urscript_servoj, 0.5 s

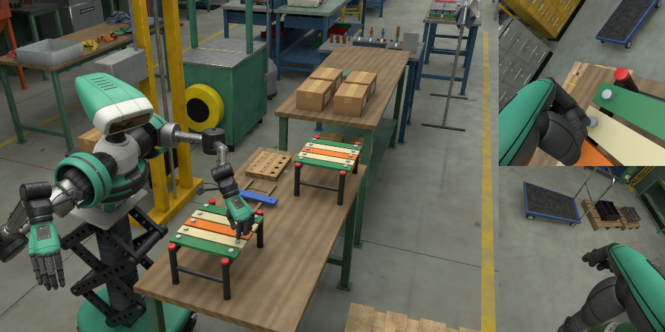R joints -31 62 91 119 64 -110 32, 286 -575 307, 0 1 -100, 70 -71 0, 96, tips 15 -12 123, 21 106 124, 4 106 125, -13 107 122, -28 104 102. L joints 101 8 -83 71 68 -65 35, 610 -112 187, 1 -1 -100, -85 53 -1, 0, tips 21 -44 80, 17 -49 125, 6 -43 75, -10 -40 66, -22 -39 60. Torso joints 200. Base. Camera 1175 -1304 1179, -35 80 -48, 92 39 -2
servoj([-0.5478, 1.0859, 1.5908, 2.0837, 1.1229, -1.9204, 0.5502]) # right
rq_move(0) # right
set_thumb([0.015, -0.012, 0.123]) # right
set_index([0.021, 0.106, 0.124]) # right
set_middle([0.004, 0.106, 0.125]) # right
set_ring([-0.013, 0.107, 0.122]) # right
set_little([-0.028, 0.104, 0.102]) # right
servoj([1.7666, 0.1407, -1.4497, 1.2429, 1.1906, -1.1359, 0.6028]) # left
rq_move(255) # left
set_thumb([0.021, -0.044, 0.080]) # left
set_index([0.017, -0.049, 0.125]) # left
set_middle([0.006, -0.043, 0.075]) # left
set_ring([-0.010, -0.040, 0.066]) # left
set_little([-0.022, -0.039, 0.060]) # left
set_torso([0.200])
set_base([0.000, 0.000, 0.0000])

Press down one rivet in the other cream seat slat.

servoj([-0.5504, 1.0896, 1.5848, 2.0799, 1.1206, -1.9156, 0.5526]) # right
servoj([1.7515, 0.1479, -1.4864, 1.2438, 1.1902, -1.0990, 0.6098]) # left
set_thumb([0.022, -0.044, 0.081]) # left
set_index([0.017, -0.048, 0.125]) # left
set_base([0.000, 0.000, -0.0001])
